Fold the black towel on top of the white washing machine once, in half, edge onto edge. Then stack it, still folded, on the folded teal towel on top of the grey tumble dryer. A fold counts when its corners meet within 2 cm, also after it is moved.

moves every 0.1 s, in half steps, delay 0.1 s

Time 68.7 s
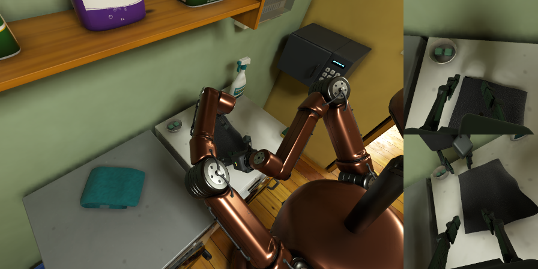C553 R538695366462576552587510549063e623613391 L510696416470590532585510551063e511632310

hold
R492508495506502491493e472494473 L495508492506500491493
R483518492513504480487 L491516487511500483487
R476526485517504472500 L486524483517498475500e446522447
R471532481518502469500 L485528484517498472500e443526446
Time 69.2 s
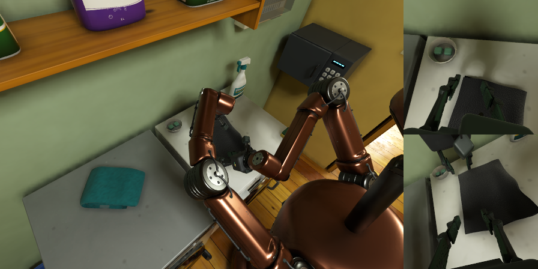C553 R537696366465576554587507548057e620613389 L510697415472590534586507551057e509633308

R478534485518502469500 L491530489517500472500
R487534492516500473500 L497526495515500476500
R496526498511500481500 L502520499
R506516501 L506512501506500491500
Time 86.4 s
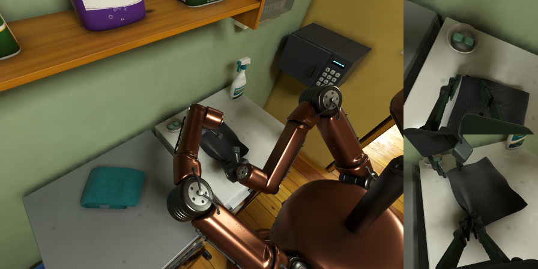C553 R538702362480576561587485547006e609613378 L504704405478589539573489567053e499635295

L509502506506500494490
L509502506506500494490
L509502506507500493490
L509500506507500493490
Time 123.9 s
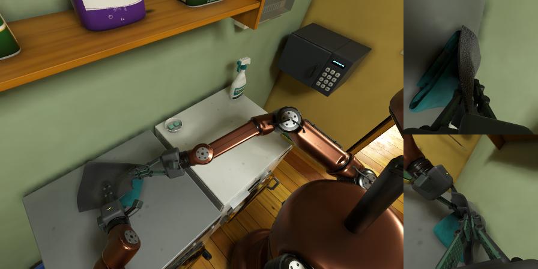C553 R447670329406526479467425558005e590642379 L422686321451539578479408533015e502650197

L502502499500500500495
L502500499500500500495
hold
hold
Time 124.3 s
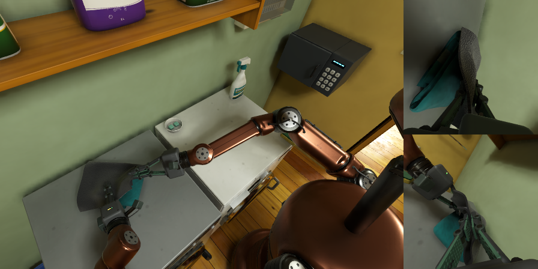C553 R447671329406526479467425558005e590642379 L422686320451539578479408532008e502650197

hold
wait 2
R503508493508500502500 L498502489
R502522482516500502500 L494506480499500503500
R504538469527500501500 L489508469
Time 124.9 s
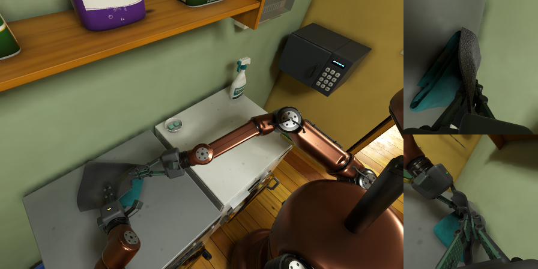C553 R447671329406526480467424556005e590641379 L421686320451539578479408532007e503650197

R503552460534500501500 L488510463
R501558458542500501500e477468436 L486508461
R503564460546502501500e476464427 L489510462
R505566463549502502500e479462420 L490512463498500501500
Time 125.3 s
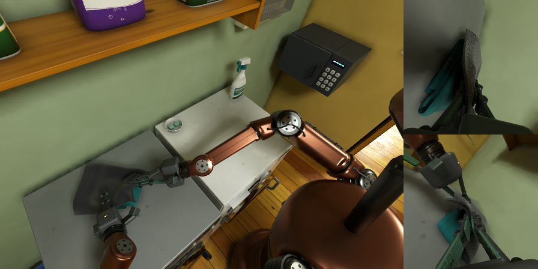C553 R447679323405528484467415542005e588640374 L419688315451539578480408533006e504651194

R505564468550502500500 L493516467
R507558474546500501500 L495516474
R506550480540500500500 L496514479500500500500
R503534486528500499500 L497510485
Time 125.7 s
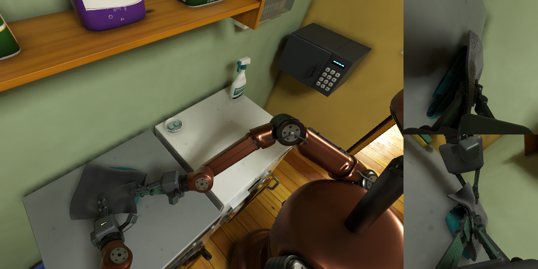C553 R448688318405531492468407520005e584635362 L418690310451539578480408533006e506653191

R503520493
hold
R503502501
hold
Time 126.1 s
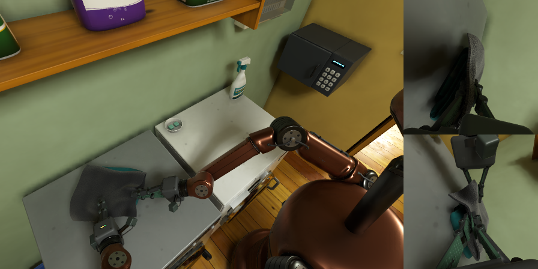C553 R448691317405532495468406511005e583633356 L418691309451539578480408533007e507654190

hold
hold
R503500501500500500520 L500498500500500500519
hold
L500500500
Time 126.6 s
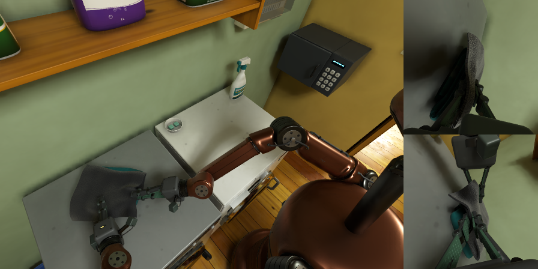C553 R448692317405532495468406511012e583633356 L418691308451538578480408533012e507654190

R500500500
hold
hold
R500498500 L500498500
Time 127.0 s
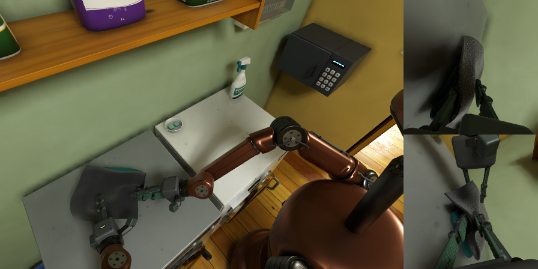C553 R448692317405532495468406511025e583633356 L418691308451538578480408533024e507654190

R499494498 L498494501
R500490500500500500504 L498488501499500498503
R504490499 L501484494
R514494500500500500508 L505486485499500498509
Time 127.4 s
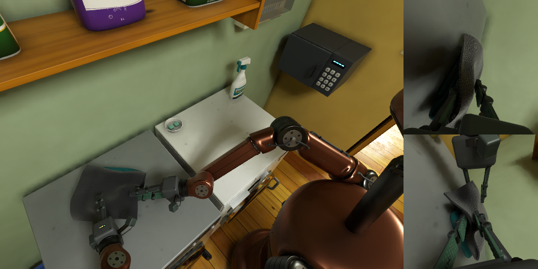C553 R448691317405532495468406511028e583633356 L418690308451539578480408533028e507654190

R532500501 L514492470
R546506501500500500506 L521498455500500500505
R563510502 L524506439
R572510501500500500504 L528514429500500500500
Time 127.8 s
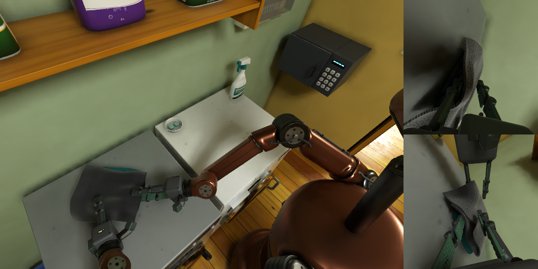C553 R452691317405532495468406511039e584631357 L419690304451539578479408533037e509654188

R567510499493504500500e525472524 L530522418
R553506497484508498503e518480517 L529522416499500498500
R534504497472512497500e510492515 L526506423491498494497e550504463
R521502496463516495504e505502516 L522482442485498488500
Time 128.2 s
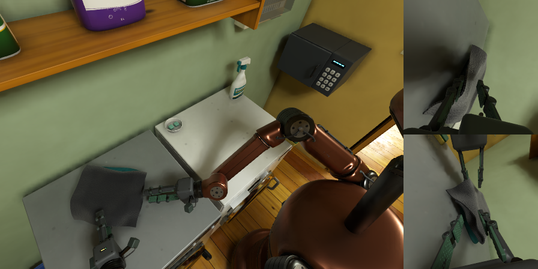C553 R462693317405532496468407516045e588627361 L423693292451539578479408533037e517658180

R513500498457520497500 L514450467474496481490
R512500500455520496503 L508430490465494475484
R512498500453522497500 L504424517460492471500
R511498498453520497504 L498432537458490468489
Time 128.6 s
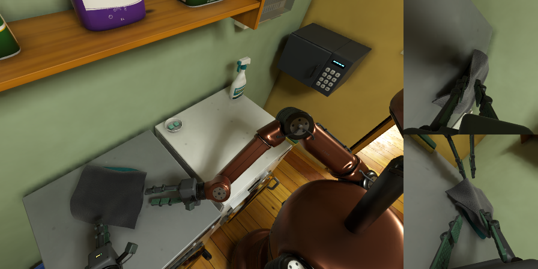C553 R464693316406533498469413539051e589628364 L426686286454553571470415544019e521651179

R509498496453520497500 L493448562458488468500
R508500497453520497503e499520520 L486462581458488468494
R508500497455522496500e498518516 L482474600459488470500
R509498496455522496504e498520516 L480484611459488470491e361536679
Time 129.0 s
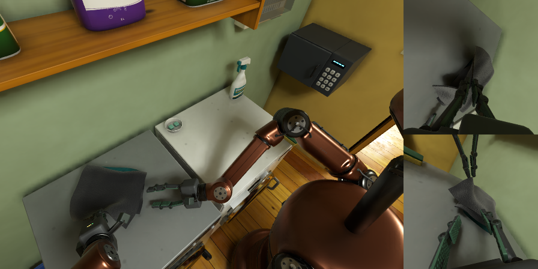C553 R465693316406534500473427562057e589632368 L425678295462574555455433560008e509644192

R509498496455522496500e497524517 L480490619460488471500e377526700
R508496497453522497504e497528521 L482494619461490473500
R509496496454520499500e496526519 L490502609467492479500
R509498496454520499503e496530519 L495516591476494485500
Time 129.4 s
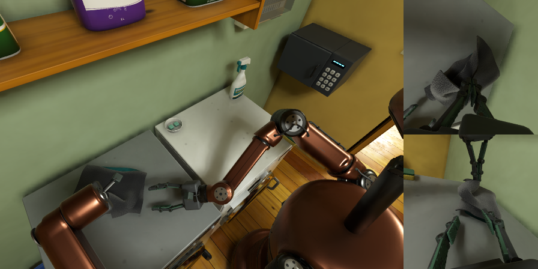C553 R467693315407536502480445581065e588635370 L421677312472589536443455568003e489649220

R508498495454520499500 L497532569
R508498495453520497503 L500540548493498497500
R508498495453522497500 L501532528
R508498495455522496503
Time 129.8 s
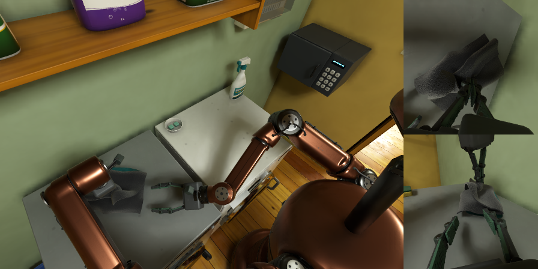C553 R468692314407538503489467594071e588639373 L420682323476593527439464570003e484649238

R508498495455520496500
R508498495457518497500e497528514
R508498497463516498500
R506498498473512499500 L501498502
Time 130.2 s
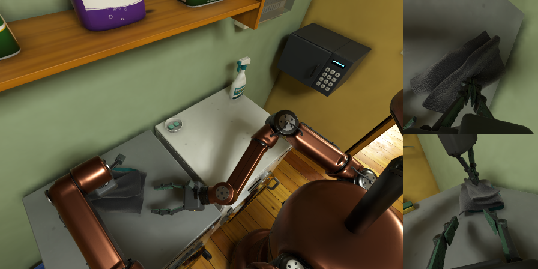C553 R469692314408540504500490600073e587644376 L421683324476593527439464570003e484650239

R503498498483508499500
hold
hold
hold
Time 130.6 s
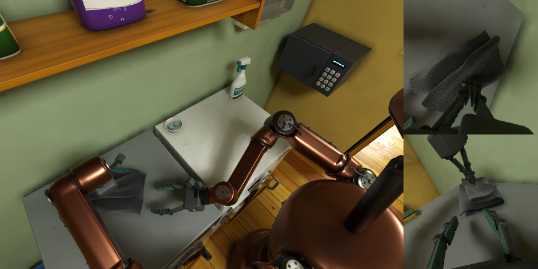C553 R469692314409541504504500600073e587647377 L420683324476593527439464571003e484650239

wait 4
L501496487503510501500
L501494473507522503500
L500492457512532504500
L499490448515540505500
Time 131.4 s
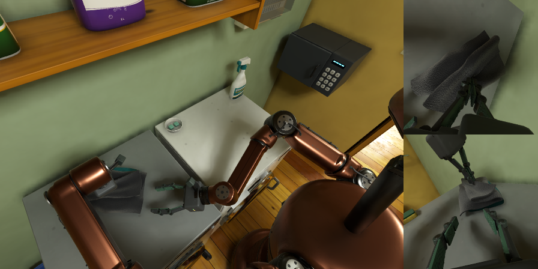C553 R469692314409541504504500600073e587647377 L421683323477593529442463572003e484651237

L500490442515542505500
L502492444516544506500
L502494444516542506500
L501496447513538506500
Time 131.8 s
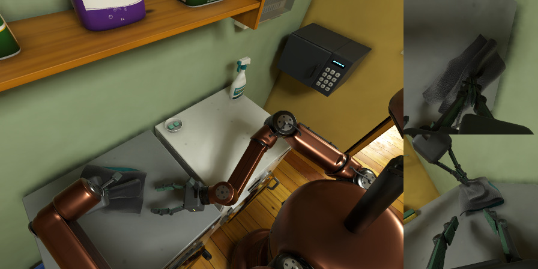C553 R469692314409541504504500600073e587647377 L420682315482590541459456580002e486652226

L500500450512532504500
L500504452510528505500
L501508454509526503500
L499510455509524503500
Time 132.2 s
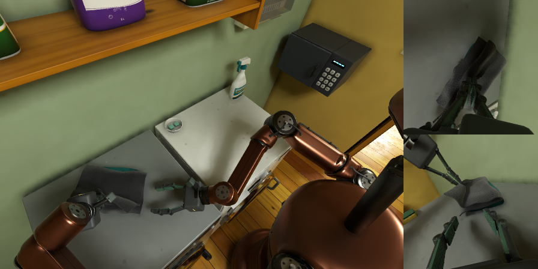C553 R469692314409541504504500600073e587647377 L420682307488586550475449582002e489653218

L500510457509524503500
L500512457508522505500
L500512457507522503500
L501510461507520503500
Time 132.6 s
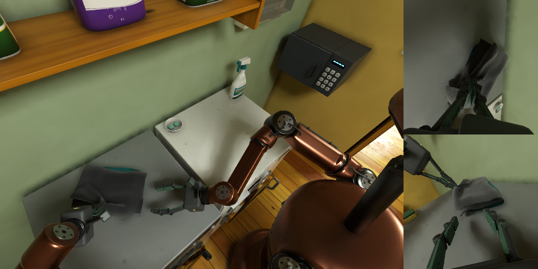C553 R469692314409541504504500600073e587647377 L420684300493583555487445582002e491653213

L500508471
hold
hold
hold
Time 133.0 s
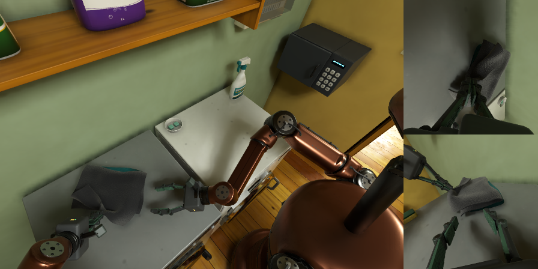C553 R469692314409541504504500600073e587647377 L420685295497581558494442581002e493653210

hold
hold
hold
hold
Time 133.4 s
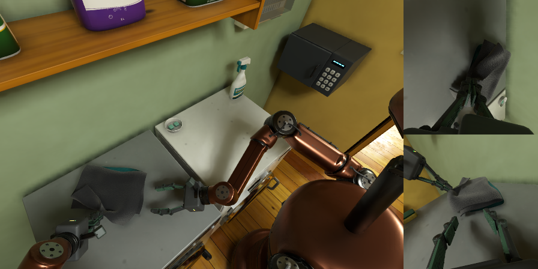C553 R469692314409541504504500600073e587647377 L420686295497581558495442581002e493653210

L503502498507490503500
L505504497513478506500
L507508493517468508500
L509508492522462507500
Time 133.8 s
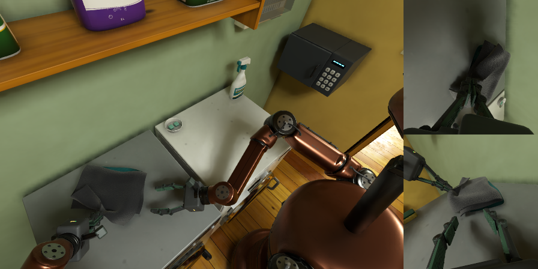C553 R469692314409541504504500600073e587647377 L420686295494580559492440580002e494652207

L509510492523458509500
L508512490524458508500
L508512490524456508500
L508510487524458508500
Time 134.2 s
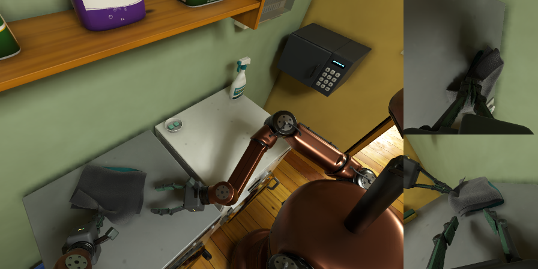C553 R469692314409541504504500600073e587647377 L421688294477573565479432570002e505644197

L508510487523458509500
L507510488520462508500
L506506491516472506500
hold
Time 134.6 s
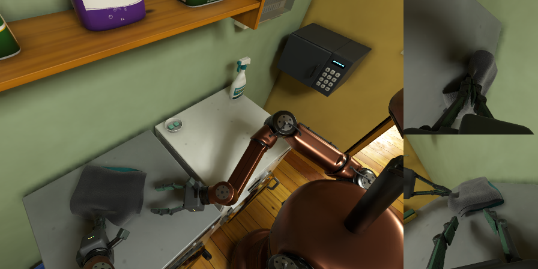C553 R469692314409541504504500600073e587647377 L422690292460564566469423555002e514638191

L502500499
hold
L501498502
hold
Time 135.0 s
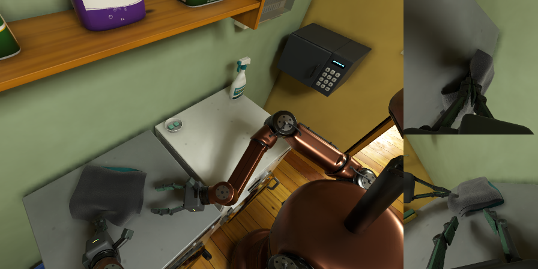C553 R469692314409541504504500600073e587647377 L422690291454560566466420550002e516637189

hold
hold
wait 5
L500498500500500500527
hold
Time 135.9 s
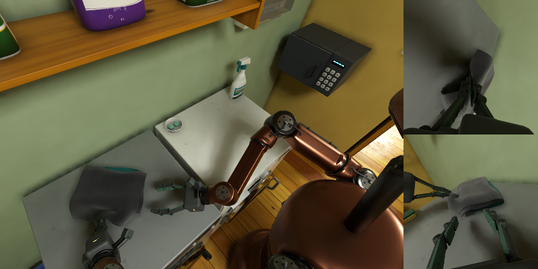C553 R469692314409541504504500600073e587647377 L422690291454560566466420550002e516637189

hold
hold
hold
hold
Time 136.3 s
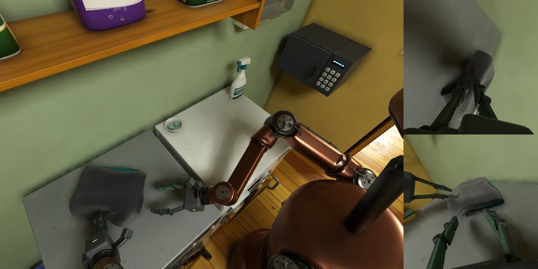C553 R469692314409541504504500600073e587647377 L422690291455560566466420550023e516637189

L503500501
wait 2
L506492494
L512482485
L518468476
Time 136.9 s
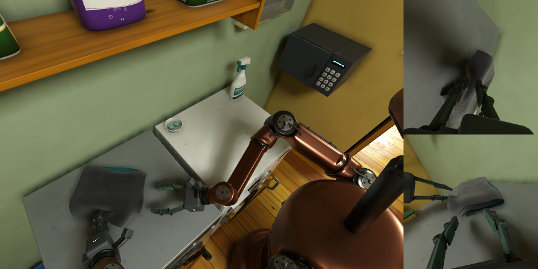C553 R469692314409541504504500600073e587647377 L422690291455560566466420550030e516637189

L523456473499500498500
L520448480493498493500
L513444494484496487500e500472519
L505440511474494481500
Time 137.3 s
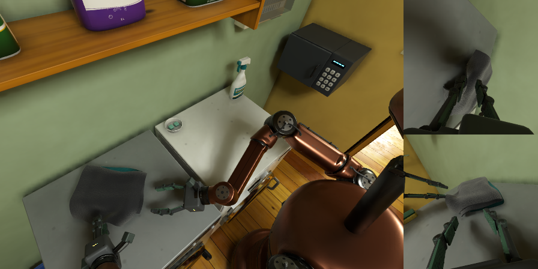C553 R469692314409541504504500600073e587647377 L425685287455561565465421550030e521634187

L497440528467494476491
L494448542466494474500e408536567
L492460550470494476500e378592570
L488472551475492480500e361646579
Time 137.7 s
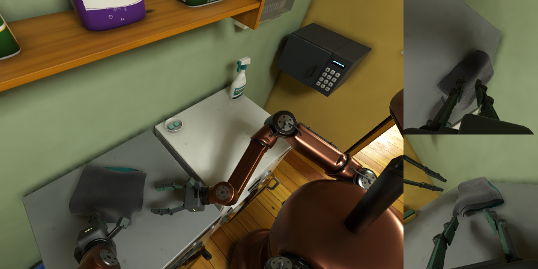C553 R469692314409541504504500600073e587647377 L425676291461574554456433560025e514632195

L485480553477490484490e356666609
L482488567479488483500
L484494585477490484483
L489502603476492482500
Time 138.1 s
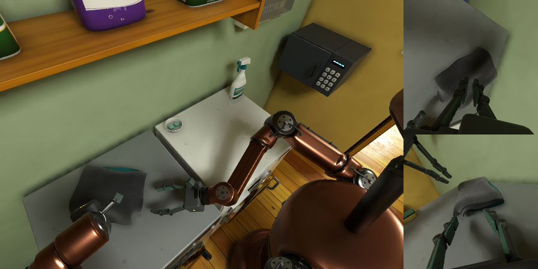C553 R469692313409541504504500600073e587647377 L423673299468584543448446566011e493654209

L493508610472494483500
R503498501 L496520600477496486500
L499534582
R502500499 L501544557
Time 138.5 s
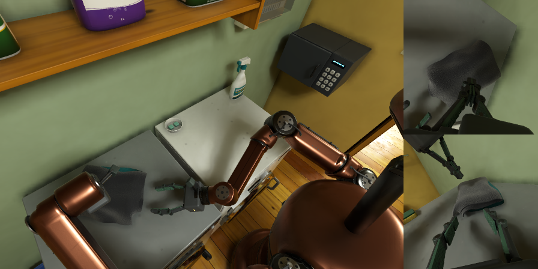C553 R469692314409541504504500600073e587647377 L421675314476592530440461570000e482661236

L501548535
L501538521
L500524512
hold
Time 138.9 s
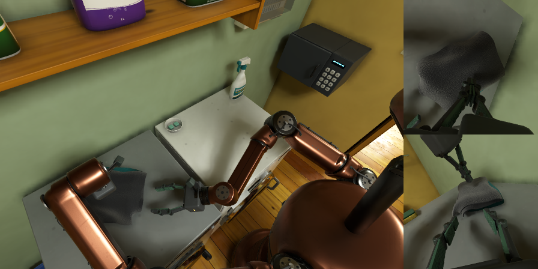C553 R469692314409541504504500600073e587647377 L421682321477593527439464571000e481663242

hold
hold
hold
hold
hold
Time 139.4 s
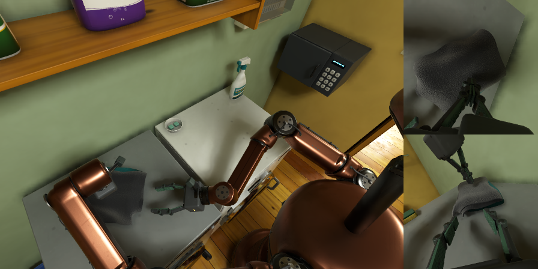C553 R469692314409541504504500600073e587647377 L421683322476593527439464571000e481664242

hold
L501498497
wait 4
L503502501
L503506501
